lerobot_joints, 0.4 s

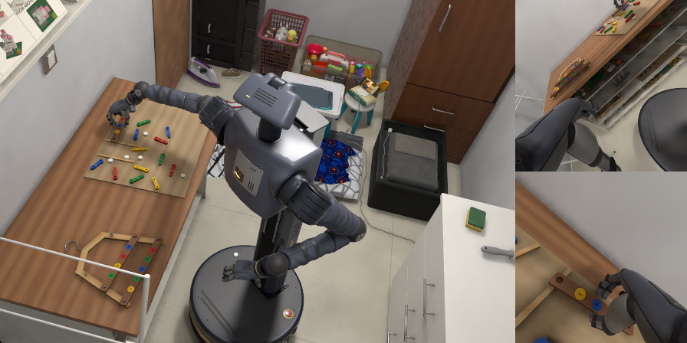R joints -37 41 60 66 67 -49 -21, 164 -785 33, 4 3 -100, 71 -71 1, 33, tips 15 23 125, 24 71 125, 6 71 125, -10 40 66, -22 39 59. L joints -45 10 -2 140 35 -71 -55, 199 137 35, 0 0 -100, -50 86 0, 96, tips 15 12 123, 21 -106 124, 4 -106 125, -13 -107 122, -28 -104 102. Torso joints 732. Base. Camera 870 747 1622, -49 -46 -74, -77 63 11
{"right_j1.pos": -36.8, "right_j2.pos": 40.5, "right_j3.pos": 59.8, "right_j4.pos": 66.0, "right_j5.pos": 66.9, "right_j6.pos": -48.6, "right_j7.pos": -21.2, "right_grip.pos": 34, "right_thumb_x.pos": 14.9, "right_thumb_y.pos": 23.0, "right_thumb_z.pos": 124.6, "right_index_x.pos": 23.9, "right_index_y.pos": 70.8, "right_index_z.pos": 125.1, "right_middle_x.pos": 6.4, "right_middle_y.pos": 70.6, "right_middle_z.pos": 125.0, "right_ring_x.pos": -10.0, "right_ring_y.pos": 40.0, "right_ring_z.pos": 65.9, "right_little_x.pos": -21.6, "right_little_y.pos": 39.2, "right_little_z.pos": 59.2, "left_j1.pos": -45.4, "left_j2.pos": 10.1, "left_j3.pos": -2.0, "left_j4.pos": 139.8, "left_j5.pos": 35.3, "left_j6.pos": -71.0, "left_j7.pos": -54.8, "left_grip.pos": 100, "left_thumb_x.pos": 15.1, "left_thumb_y.pos": 12.0, "left_thumb_z.pos": 123.1, "left_index_x.pos": 21.1, "left_index_y.pos": -105.7, "left_index_z.pos": 124.2, "left_middle_x.pos": 4.0, "left_middle_y.pos": -106.2, "left_middle_z.pos": 125.3, "left_ring_x.pos": -12.5, "left_ring_y.pos": -106.9, "left_ring_z.pos": 121.5, "left_little_x.pos": -28.1, "left_little_y.pos": -104.4, "left_little_z.pos": 102.2, "t1.pos": 731.6, "forward.pos": 0.0, "left.pos": 0.0, "turn_left.pos": 0.0}

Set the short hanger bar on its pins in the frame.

{"right_j1.pos": -35.8, "right_j2.pos": 40.4, "right_j3.pos": 59.1, "right_j4.pos": 64.4, "right_j5.pos": 67.1, "right_j6.pos": -47.7, "right_j7.pos": -22.4, "right_grip.pos": 19, "right_thumb_x.pos": 15.0, "right_thumb_y.pos": 29.6, "right_thumb_z.pos": 124.6, "right_index_x.pos": 23.9, "right_index_y.pos": 63.4, "right_index_z.pos": 125.1, "right_middle_x.pos": 6.4, "right_middle_y.pos": 64.9, "right_middle_z.pos": 125.1, "right_ring_x.pos": -10.1, "right_ring_y.pos": 39.9, "right_ring_z.pos": 65.8, "right_little_x.pos": -21.3, "right_little_y.pos": 39.1, "right_little_z.pos": 58.8, "left_j1.pos": -45.4, "left_j2.pos": 10.1, "left_j3.pos": -2.1, "left_j4.pos": 139.8, "left_j5.pos": 35.2, "left_j6.pos": -71.0, "left_j7.pos": -54.8, "left_grip.pos": 100, "left_thumb_x.pos": 15.1, "left_thumb_y.pos": 12.0, "left_thumb_z.pos": 123.1, "left_index_x.pos": 21.1, "left_index_y.pos": -105.7, "left_index_z.pos": 124.2, "left_middle_x.pos": 4.0, "left_middle_y.pos": -106.2, "left_middle_z.pos": 125.3, "left_ring_x.pos": -12.5, "left_ring_y.pos": -106.9, "left_ring_z.pos": 121.5, "left_little_x.pos": -28.1, "left_little_y.pos": -104.4, "left_little_z.pos": 102.2, "t1.pos": 731.5, "forward.pos": -0.3, "left.pos": 0.0, "turn_left.pos": 0.0}
